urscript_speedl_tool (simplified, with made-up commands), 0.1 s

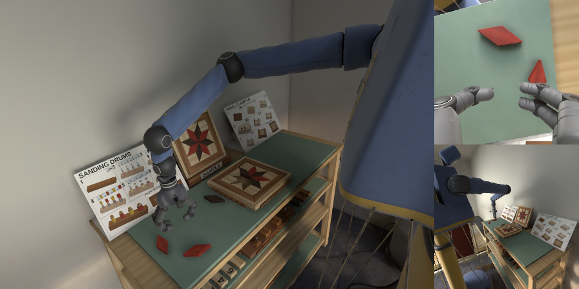R -221 695 726, 0 100 0, -87 0 -48, 43, tips 0 -34 159, 15 32 160, -15 32 161. Camera 773, -5 46 89, 99 10 0

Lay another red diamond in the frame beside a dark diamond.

speedl(in_tool([0.029, 0.188, 0.028, 0.03, 0.01, -0.06]), a=5)
rq_move(182)
set_thumb([0.000, 0.000, 0.000])
set_index([0.000, 0.000, 0.000])
set_middle([0.000, 0.000, 0.000])
